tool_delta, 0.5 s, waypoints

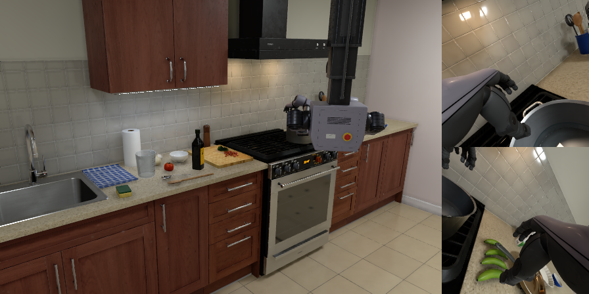R 909 516 2654, 3 92 40, -28 -37 88, 78, tips 15 0 125, 25 93 125, 5 93 125, -15 94 122, -38 93 108. L 576 513 2740, 3 92 39, 29 37 -88, 77, tips 15 -1 124, 25 -93 125, 5 -93 125, -15 -93 122, -38 -93 108. Base. Camera 1660, 0 28 96, 100 0 0

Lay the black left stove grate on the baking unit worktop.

R499500500500500500501t500500499m500500500r500499500l500500500 L501500500500500500500t500500500i500500500m500500500r500500500l500500500 B418637500
